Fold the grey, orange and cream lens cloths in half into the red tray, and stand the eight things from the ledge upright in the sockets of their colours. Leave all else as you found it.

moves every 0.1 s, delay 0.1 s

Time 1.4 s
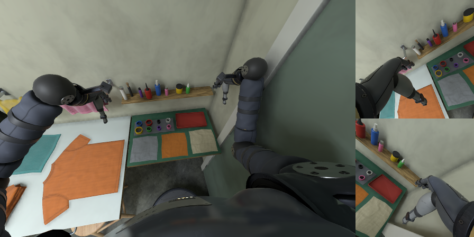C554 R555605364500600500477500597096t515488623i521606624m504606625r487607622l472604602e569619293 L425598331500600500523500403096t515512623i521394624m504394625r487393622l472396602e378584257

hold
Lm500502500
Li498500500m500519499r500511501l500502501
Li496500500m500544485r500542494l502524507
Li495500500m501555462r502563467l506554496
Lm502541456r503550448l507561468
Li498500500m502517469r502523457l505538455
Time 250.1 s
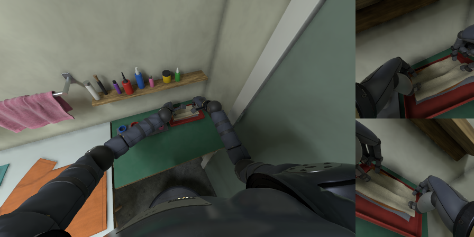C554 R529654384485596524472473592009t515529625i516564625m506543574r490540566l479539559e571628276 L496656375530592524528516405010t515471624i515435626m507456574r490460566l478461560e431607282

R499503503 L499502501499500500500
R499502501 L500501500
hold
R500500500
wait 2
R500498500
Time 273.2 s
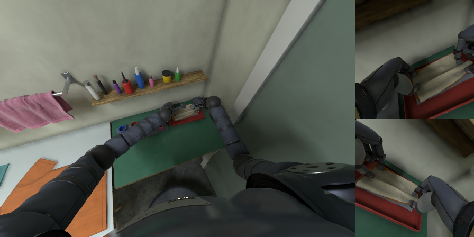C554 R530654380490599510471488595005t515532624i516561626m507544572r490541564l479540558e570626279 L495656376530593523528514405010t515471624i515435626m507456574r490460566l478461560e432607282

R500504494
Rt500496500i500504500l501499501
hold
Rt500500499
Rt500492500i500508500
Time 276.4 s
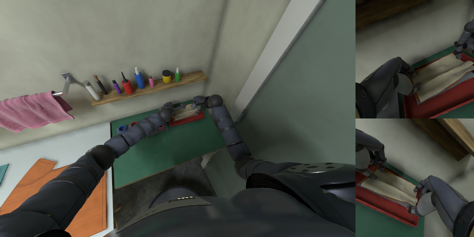C554 R530649378490599510471488595028t515517624i515576626m507544574r490540566l479539560e571626279 L495656376530593523528514405010t515471624i515435626m507456574r490460566l478461560e432607282

R495501504t500507499i500493499m500500499r500500499l500500499
R493501504t500503500i500496500m499500500r500499500l500501500
R493501505t500504500i500495500
R493500505t500503500i500496500m500500501l500500501
R495500504t500502500i500498500
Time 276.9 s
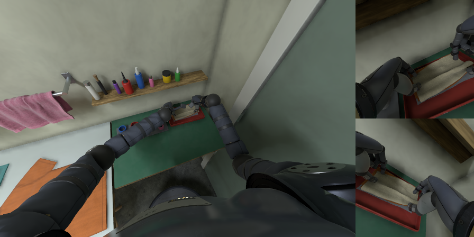C554 R528650380490599509471488595017t515524624i515569625m506544574r490540566l479539559e569626281 L495656376530593523528514405010t515471624i515435626m507456574r490460566l478461560e432607282

R496501503t501508498i501492498m500500499r500501499l500500499
Rt500502500i500499500m499500500r500501500l501500500
Rt500505499i500495499m500500499r500501499l500500499
Rt499498501i499502501m500500501r500500501l500500501
Rt500504499i500496499m501500500r500500499l500500499
Rt499498501i499503501m500500501r500500501l501500500
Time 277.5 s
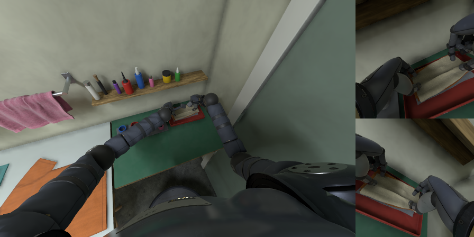C554 R526650381490599510471488595008t515530624i515563625m506544574r490540566l479539560e567626282 L495656376530593523528514405010t515471624i515435626m507456574r490460566l478461560e432607282

Rt500498501 L500497500
Rl500500501 L500494500
Rt500499500i500501500 L500491500
R501500500500499501500 L500489499
L498488498
R500501500500500500500 L496488497
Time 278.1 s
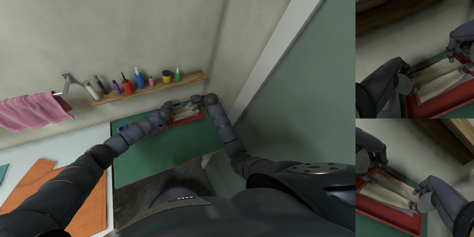C554 R526650381490599510471488595011t515528624i515565625m506544574r490540567l479539560e568626282 L495653375530593523528514405010t515471624i515435626m507456574r490460566l478461560e431606283

R500502500 L493489496
R500503500 L492490494
R500505500 L491492494
R500507499 L491494495
R500507499 L492496496
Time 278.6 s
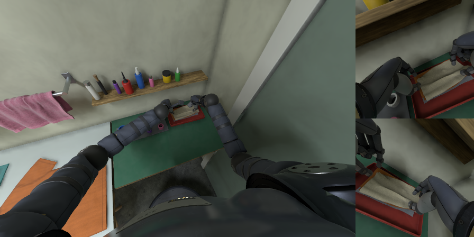C554 R526651381490599510471488595011t515528624i515565625m506544575r490540567l479539560e568626282 L492648373530593523528514405010t515471624i515435626m507456574r490460566l478461560e426606282

R499506500 L494498497
L497499498
R500501500
hold
hold
R500501500
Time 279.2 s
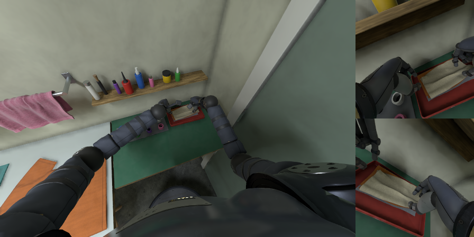C554 R526654381489599510471488595011t515528624i515565625m506544575r490540567l479539560e568626281 L489646372530593523528514405010t515471624i515435626m507456574r490460566l478461560e423606281

R500503500
R500504499
R500505499
R500505500
R500504500
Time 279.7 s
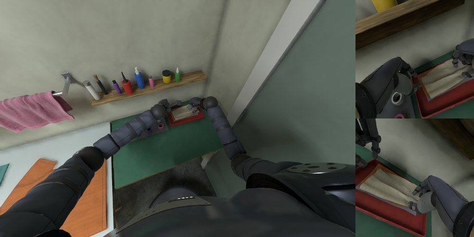C554 R526656381490599510471488595011t515528624i515565625m506544575r490540567l479539560e568626281 L489646372530593523528514405010t515471624i515435626m507456574r490460566l478461560e423606281

R499503500
hold
R500502500
R500502500
R500503500
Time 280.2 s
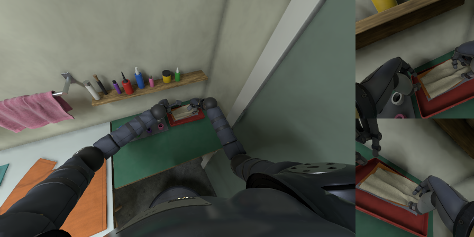C554 R526657381490599510471488595011t515528624i515565625m506544575r490540567l479539560e567626280 L489646372530593523528514405010t515471624i515435626m507456574r490460566l478461560e423606281

R500502500
R500502500
R500503500
R500503500
R500504500
hold
R500500501
hold
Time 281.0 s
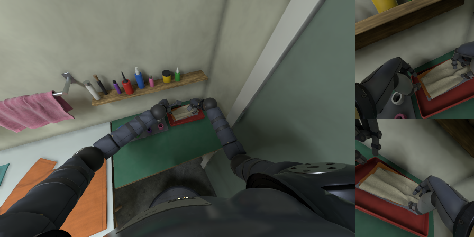C554 R526658381489599510471488595011t515528624i515565625m506544575r490540567l479539560e567626281 L489646372530593523528514405010t515471624i515435626m507456574r490460566l478461560e423606281

R500501501
hold
hold
hold
R500502500499500500500t500500501
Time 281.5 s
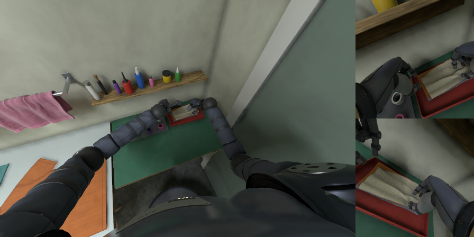C554 R526658381490599510471488595011t515528624i515565625m506544575r490540567l479539560e567626281 L489646372530593523528514405010t515471624i515435626m507456574r490460566l478461560e423606281

R500502500498500499500
R500502500498500499500
R500503501498500499500
R500504501498500499500
R499504500498500499500t499498500
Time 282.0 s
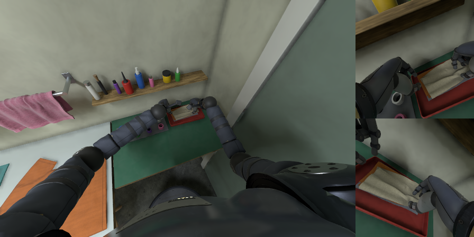C554 R526658382491599506471491595010t515529625i515565625m506544575r490540567l479539560e567626282 L489646372530593523528514405010t515471624i515435626m507456574r490460566l478461560e423606281

hold
hold
Rt500498500
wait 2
Rt500498500
hold
Rt500497500
R501503500499500500500
R500503500498500500500
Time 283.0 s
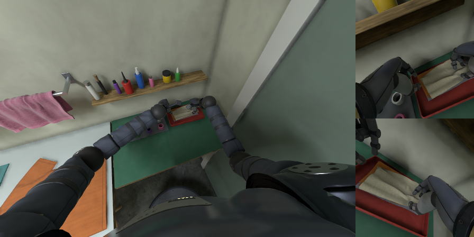C554 R526658382491600505471493595011t515529624i515565625m506544575r490540567l479539560e567625283 L489646372530593523528514405010t515471624i515435626m507456574r490460566l478461560e423606281

R500503501497501499500
R500504501496500499500t500498501
R500504500496500499500t500501500i500497499m500500499r500500499l500500499
Rt501506499i501492498m500500497r500500497l500500497
R500503500l501500497
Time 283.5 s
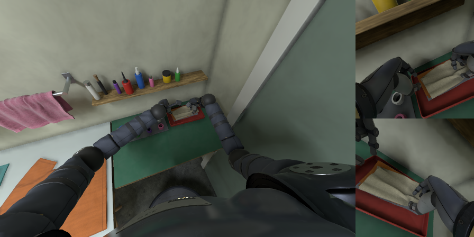C554 R526658382493600500471498596010t515529624i515564625m506544574r490540566l478539559e566624286 L489646372530593523528514405010t515471624i515435626m507456574r490460566l478461560e423606281

Rm500500497r500500497
Rt500502500i500499500m500500497r500500497l501501498
Rt500500501i500501501m500500497r500500497l500500498
Rt500499501i500502501m500500497r500501498l500501498
Rm500500499
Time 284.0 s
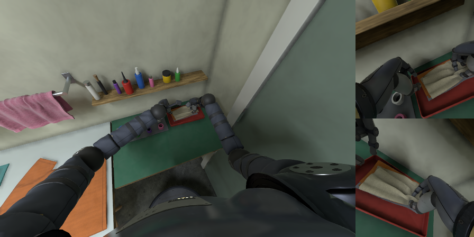C554 R526659382493600499471499596004t515532624i516559624m506544569r490540561l479540555e566624286 L489646372530593523528514405010t515471624i515435626m507456574r490460566l478461560e423606281

Rm500500501r500500501l500500501
R500500500m500500502
Rm500500502r500500502l500499502
Rm500500502
hold
R500501500
R500500500r500500501l500500501
hold
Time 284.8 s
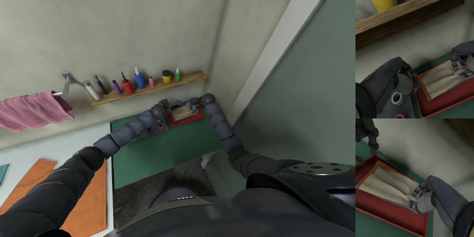C554 R526658382493600499471499596005t515532624i516560625m507544571r490541563l478539557e566624286 L489646372530593523528514405010t515471624i515435626m507456574r490460566l478461560e423606281

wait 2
R500502499m500500501
R500504499t500497500i499504500
R501504499t500491501i499510501m500500502r500500501l501500501
R501504498501500500500t500487501i499514501m500500502r500500502
Rt499487501i499513501l500500502
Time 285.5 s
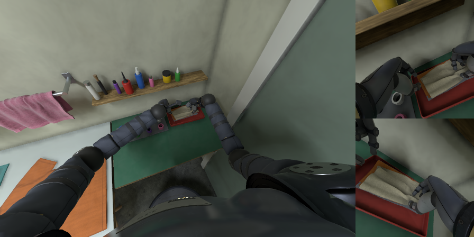C554 R526659382493600500471498596010t516530624i516565625m507544573r490541564l479539558e566624286 L489646372530593523528514405010t515471624i515435626m507456574r490460566l478461560e423606281

R501504498t499487500i499510500l500500501
R501504497t499488501i499507500
Rt500489501i500505500
R501503498t500490501
R501503498i500502500
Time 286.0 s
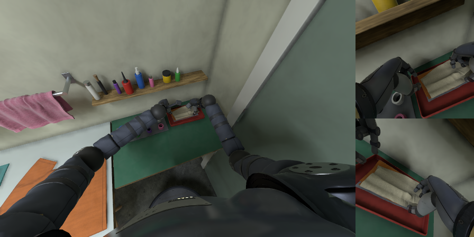C554 R526659381493600500471497596028t515517624i515577625m507544574r490541566l479539559e566625284 L489646372530593523528514405010t515471624i515435626m507456574r490460566l478461560e423606281

Rt500500499i500501500
Rt501511499i501493499r500500499l500500499
Rt501519498i502485498m500500497r500500497l500500497
Rt501524496i502478496
Ri502483497m500500497r499500497l501501497
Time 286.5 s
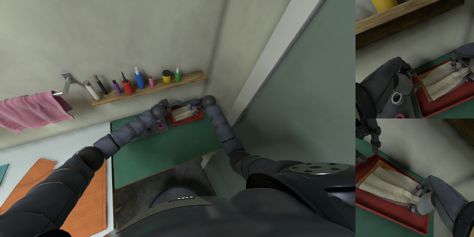C554 R527659380493600501471497596016t516526623i516569624m507544572r491541564l479539558e566625284 L489646372530593523528514405010t515471624i515435626m507456574r490460566l478461560e423606281

Rt500508498i500493499m500500497r499500497l501501498
Rt500500501i500500501m500500497l501501498
Rt499497501i499502501m500500497r500500497l500500498
Rt499497501i499503501m500500497l500500498
Rt499498501i499503501r500501498
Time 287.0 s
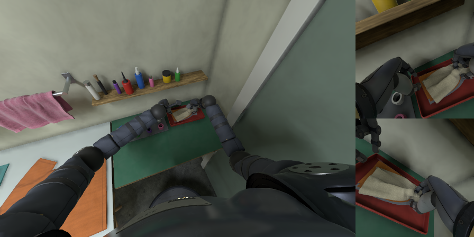C554 R527659380493600501471497596003t516534622i516560623m507544567r490541560l479540554e566625284 L489646372530593523528514405010t515471624i515435626m507456574r490460566l478461560e423606281

Rt500498501i499504501m499500500r500501500l500500501
Rt500498501i499504502m500500502r500501501
Rt500494501i499507502m500500502r500500502
Rt499488501i499512501m500500505r500500503l501499504
Rt500485501i500515501m500500505r500501504
Rt500487501i500513501m500500505r500501503l500499504
Rt500489500i500510500r500500502l500500502
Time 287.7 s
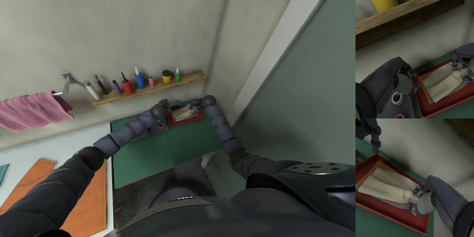C554 R527659380493600501471497596019t515523624i515571625m506544571r490542562l479539557e566625284 L489646372530593523528514405010t515471624i515435626m507456574r490460566l478461560e423606281

Rt500491500i499508500m500500502
Rt500492500i499507500r500499501
Rr500499501
Ri500504501
Rt500494500r500499501
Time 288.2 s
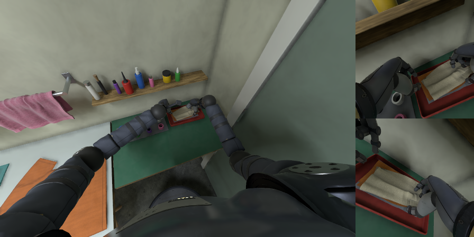C554 R527659380493600501471497596031t515516624i515580625m507544574r490541565l478539559e566625284 L489646372530593523528514405010t515471624i515435626m507456574r490460566l478461560e423606281

Ri500502501
Rt500503500i500498500
Rt501512499i501491499m500500498r500500498l500500499
Rt500504500i500497499m499500500r499500500l501500500
Rt501509499i501490499m500500498r500500499l500500499
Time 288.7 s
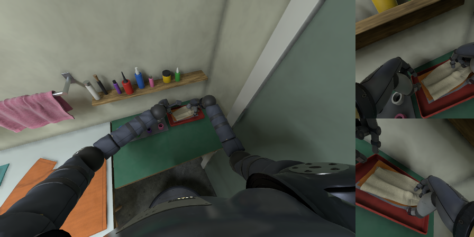C554 R527659380493600501471497596030t515516624i515579625m507544574r490540565l478539559e566625284 L489646372530593523528514405010t515471624i515435626m507456574r490460566l478461560e423606281

Rt500510499i501488499m500500497r500500497l501500497
Rt500507499i501491499
Rt500503500m500500497r500500497
Ri500499500m500500497r500500497l500500498
Rt500499501i500500501m500500497r500501498l500501498
